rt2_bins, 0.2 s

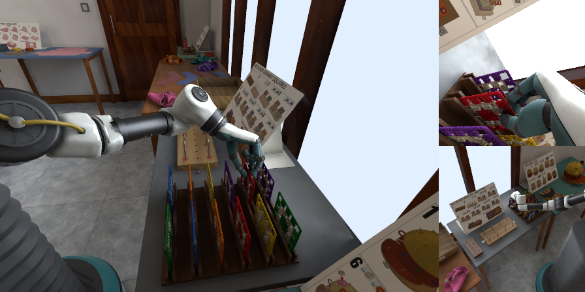R 406 -631 98, -32 -37 -87, 56 -81 14, 4, tips 15 35 125, 24 54 126, 6 55 125, -9 40 66, -21 39 59. Base. Camera -1 -700 445, 78 29 -56, 37 -93 3

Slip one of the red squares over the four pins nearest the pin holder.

0 128 128 128 128 128 128 255 129 137 125 127 127 126 128 124 126 128 128 126 128 128 126 128 128 128
